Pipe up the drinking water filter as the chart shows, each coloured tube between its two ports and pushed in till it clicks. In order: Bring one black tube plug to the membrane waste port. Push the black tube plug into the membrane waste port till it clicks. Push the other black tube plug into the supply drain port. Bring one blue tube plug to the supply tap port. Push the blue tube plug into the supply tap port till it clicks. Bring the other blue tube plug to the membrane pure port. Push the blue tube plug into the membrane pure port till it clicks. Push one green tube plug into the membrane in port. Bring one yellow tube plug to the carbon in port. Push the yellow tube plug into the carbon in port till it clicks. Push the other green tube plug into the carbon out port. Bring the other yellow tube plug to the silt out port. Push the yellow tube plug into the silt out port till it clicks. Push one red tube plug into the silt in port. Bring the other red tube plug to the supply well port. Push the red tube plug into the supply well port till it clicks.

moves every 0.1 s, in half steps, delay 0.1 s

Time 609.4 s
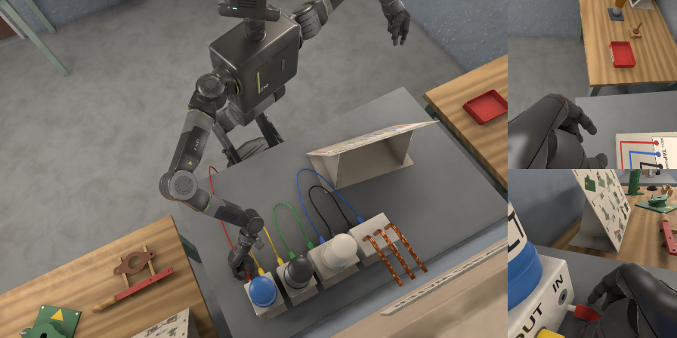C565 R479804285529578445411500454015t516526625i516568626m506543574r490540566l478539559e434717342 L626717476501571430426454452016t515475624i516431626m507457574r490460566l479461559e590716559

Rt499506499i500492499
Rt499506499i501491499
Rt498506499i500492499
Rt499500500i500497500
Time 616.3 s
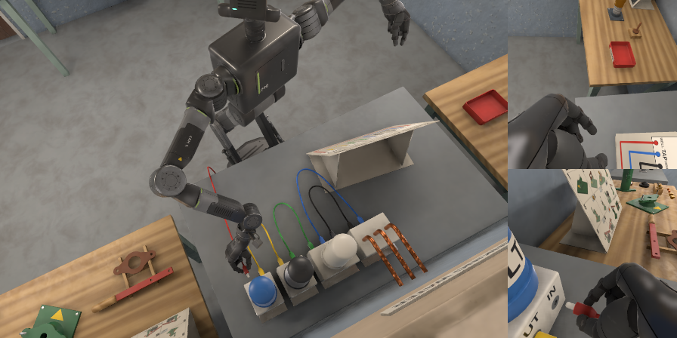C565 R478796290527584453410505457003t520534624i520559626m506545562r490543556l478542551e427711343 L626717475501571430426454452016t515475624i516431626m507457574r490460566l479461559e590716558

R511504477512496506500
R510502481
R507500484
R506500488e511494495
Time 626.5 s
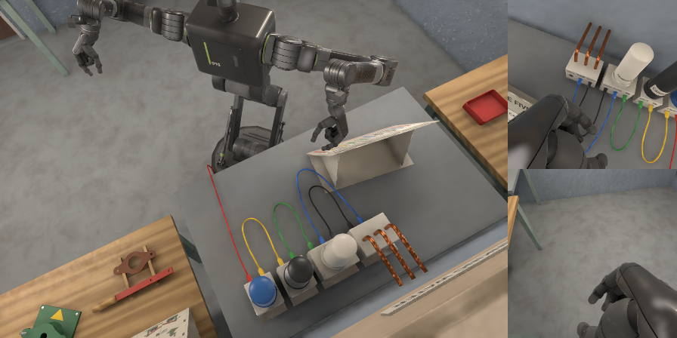C565 R344715462519582447404527508016t515525624i515569626m507544574r490540566l478539560e354717547 L543716373437571469425454547016t515475624i516431626m507457574r490460566l479461559e603716441

R501498496 B496497478
B497498486
hold
hold
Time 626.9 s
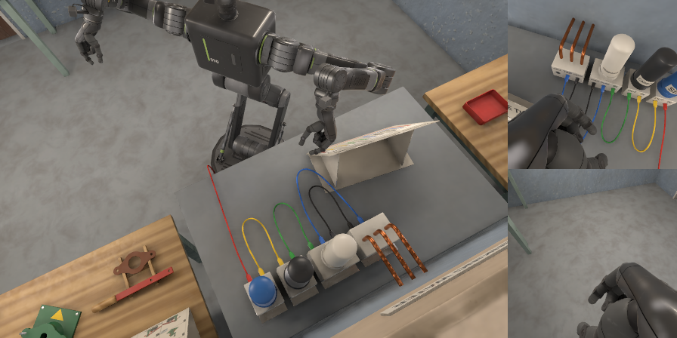C565 R343715473515582445405527515016t515525624i515569626m507544574r490540566l478539560e358717558 L535717371435571474428454552016t515475624i516431626m507457574r490460566l479461559e599716434

hold
hold
hold
hold
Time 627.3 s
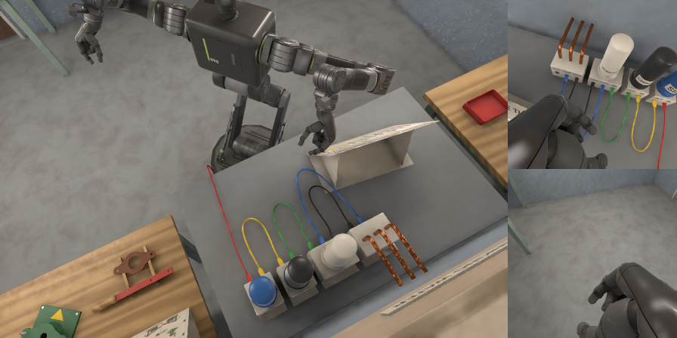C565 R343715474515582445405527515016t515525624i515569626m507544574r490540566l478539560e358717558 L534717371435571474428454552016t515475624i516431626m507457574r490460566l479461559e599716434

hold
E502499
E518495
E547489
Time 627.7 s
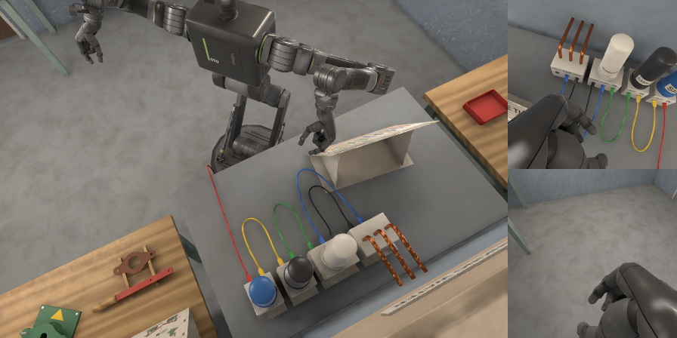C565 R343715474515582445405527515016t515525624i515569626m507544574r490540566l478539560e358717558 L535717371435571474428454552016t515475624i516431626m507457574r490460566l479461559e599716434

E582481
E613474
E634469
E643468
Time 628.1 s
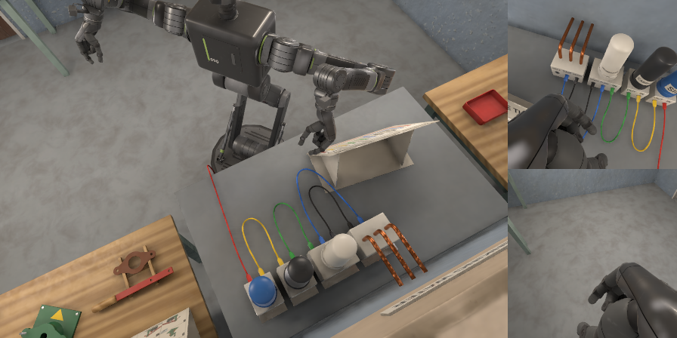C565 R343715474515582445405527515016t515525624i515569626m507544574r490540566l478539560e358717558 L534717371435571474428454552016t515475624i516431626m507457574r490460566l479461559e599716434

E638469
E620473
E589479
E553488
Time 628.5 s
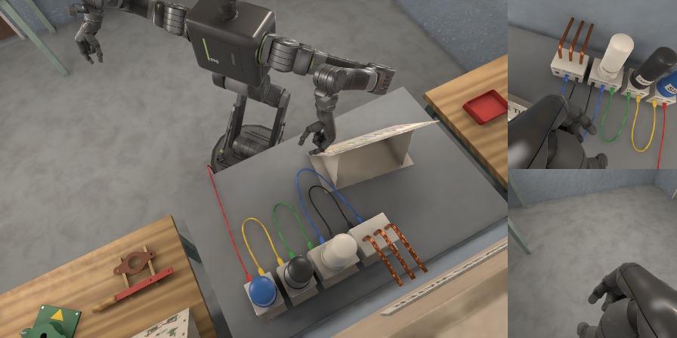C565 R343715474515582445405527515016t515525624i515569626m507544574r490540566l478539560e358717558 L534717371435571474428454552016t515475624i516431626m507457574r490460566l479461559e599716434

hold
hold
hold
hold
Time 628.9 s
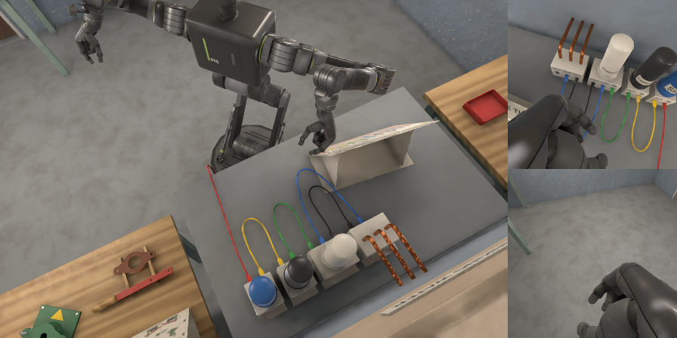C565 R343715474515582445405527515016t515525624i515569626m507544574r490540566l478539560e358717558 L534717371435571474428454552016t515475624i516431626m507457574r490460566l479461559e599716434

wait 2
L487510495504496498500
L470522491509492496500
L445542486517484495500
L425556481525478492500
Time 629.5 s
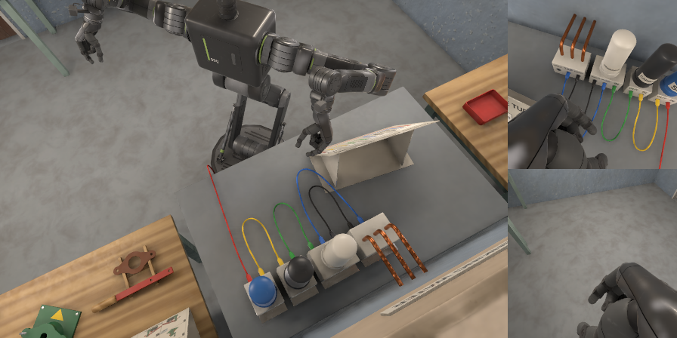C565 R343715474515582445405527515016t515525624i515569626m507544574r490540566l478539560e358717558 L531719370437573474426453548016t515475624i516431626m507457574r490460566l479461559e599714432

L416564480527472491500
L420562483527470491500
L427556491525468492500
L433550495524466490500
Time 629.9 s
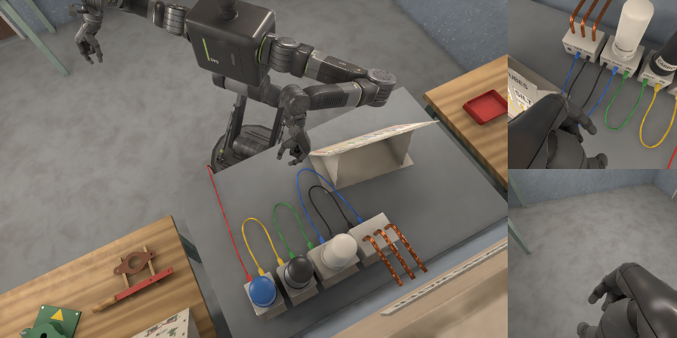C565 R343715473515582445405527515016t515525624i515569626m507544574r490540566l478539560e358717558 L516732367446581477417451525016t515475624i516431626m507457574r490460566l479461559e592703414

L438544497522466491500
L442540500521466489500
L448534500521466489500e425472433
L451530501521466487500e428474441
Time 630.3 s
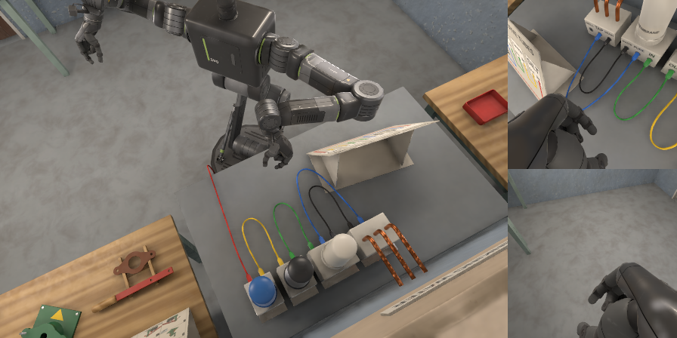C565 R343715474515582445405527515016t515525624i515569626m507544574r490540566l478539560e359717558 L505741367457587478411455498016t515475624i516431626m507457574r490460566l479461559e578696397

L455526501521466487500
L460524503521468489500
L463522504523468488500e437488463
L465520505523466488500e438480469
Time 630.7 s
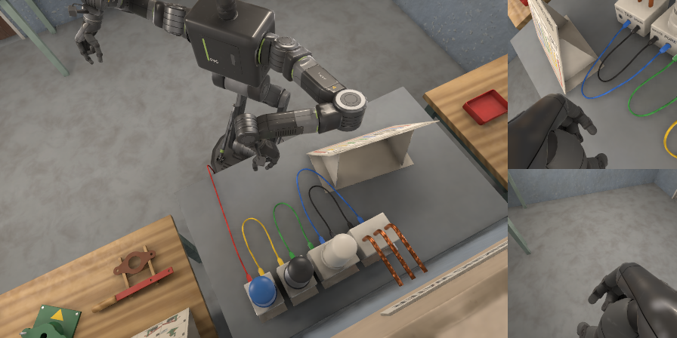C565 R343715474515582445405527515016t515525624i515569626m507544574r490540566l478539560e359717558 L497746368469593482411465472016t515475624i516431626m507457574r490460566l479461559e564693387

L467518505521466489500e442482474
L470516506522466491500e446484479
L472514505522468491500e449486482
L472514505522468491500e450488484
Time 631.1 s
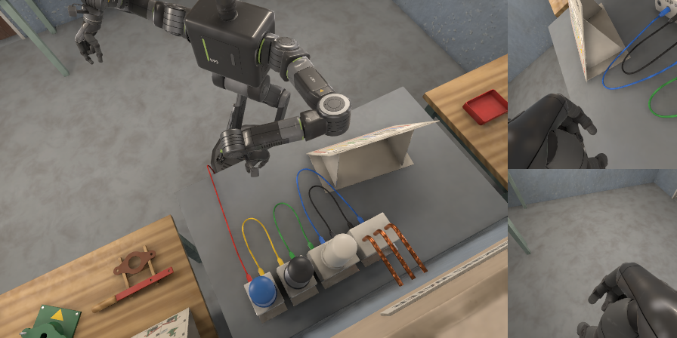C565 R343715474515582445405527515016t515525624i515569626m507544574r490540566l478539560e359717558 L491750370480598491418478448016t515475624i516431626m507457574r490460566l479461559e552690382

L474514506523466493500
L474512506525466492500
L476512505524466495500
L476512505524466495500
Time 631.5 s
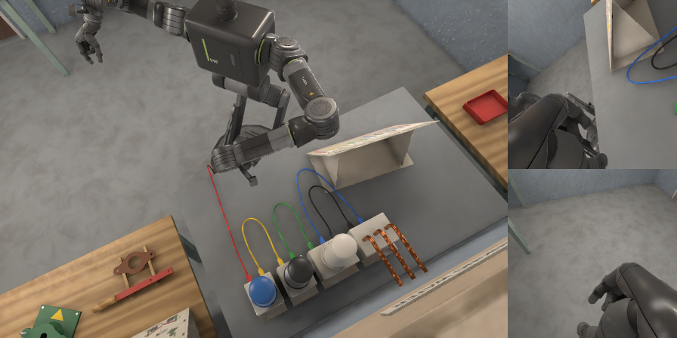C565 R343715474515582445405527515016t515525624i515569626m507544574r490540566l478539560e359717558 L486752372487599503431493428016t515475624i516431626m507457574r490460566l479461559e544689379

L479512506523466497500
L479510506523466497500
L480512508523466499500
L480512508523466499500
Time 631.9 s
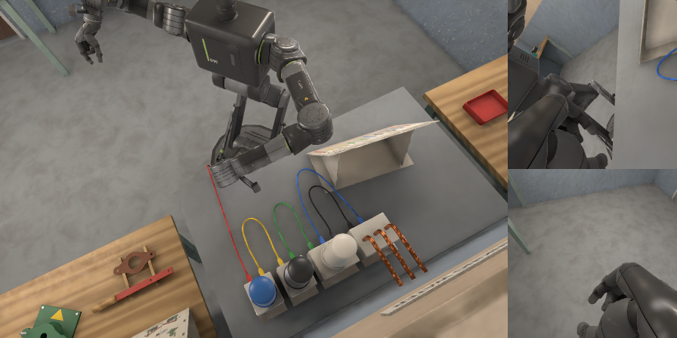C565 R343715473515582445405527515016t515525624i515569626m507544574r490540566l478539560e359717558 L481755374487598515449506414016t515475624i516431626m507457574r490460566l479461559e539693377

L480512508522464502500
L480512508522464502500
L480512508520464502500
L480512510521464504500
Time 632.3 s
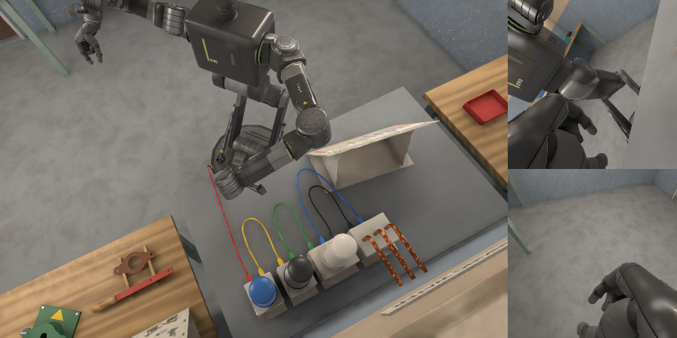C565 R343715473515582445405527515016t515525624i515569626m507544574r490540566l478539560e359717558 L477757376482595526471520407016t515475624i516431626m507457574r490460566l479461559e539698376

L480512510519464505500
L480514510519464505500
L480514510517462506500
L479514511516462507500
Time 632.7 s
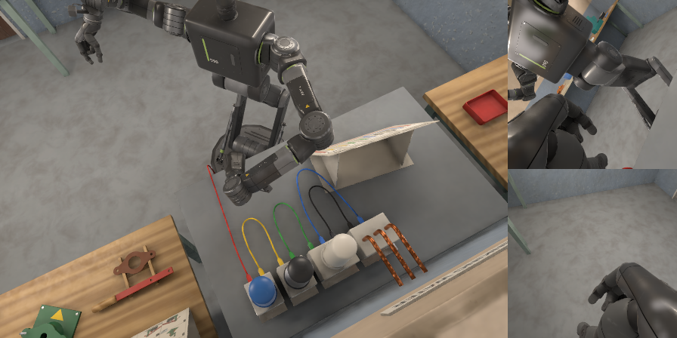C565 R343715473515582445405527515016t515525624i515569626m507544574r490540566l478539560e359717558 L472760378473590533493532406016t515475624i516431626m507457574r490460566l479461559e541702376

L479514513516462507500
L477516514515462509500
L477516514515460509500
L476516516512460508500
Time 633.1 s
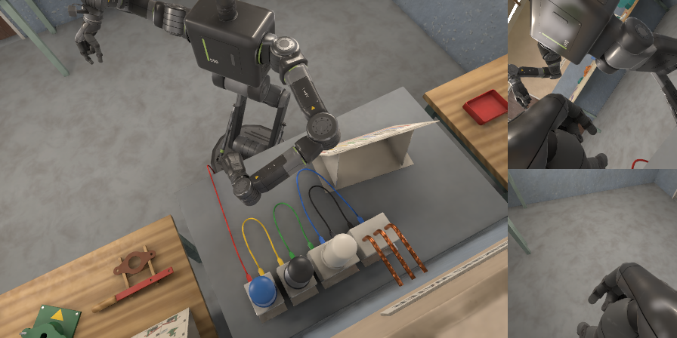C565 R343715473515582445405527515016t515525624i515569626m507544574r490540566l478539560e359717558 L467763381460585533515542411016t515475624i516431626m507457574r490460566l479461559e547707378

L476516516509460507500
L476518516507460508500
L474520517507460508500
L473522518507458506500
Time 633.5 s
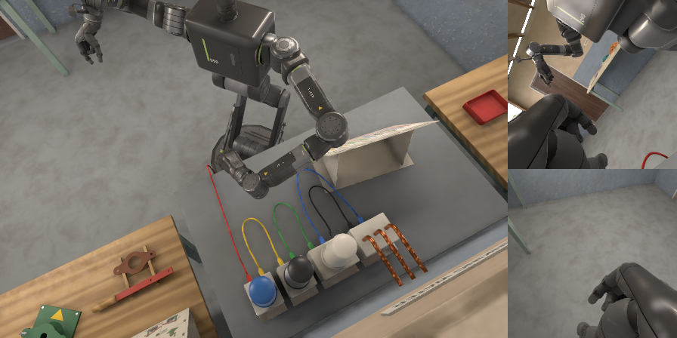C565 R343715474515582445405527515016t515525624i515569626m507544574r490540566l478539560e359717558 L461766384449582526536549420016t515475624i516431626m507457574r490460566l479461559e555711381

L472522520504458505500
L470522521502458504500
L470522521501458502500
L468524522500458500500
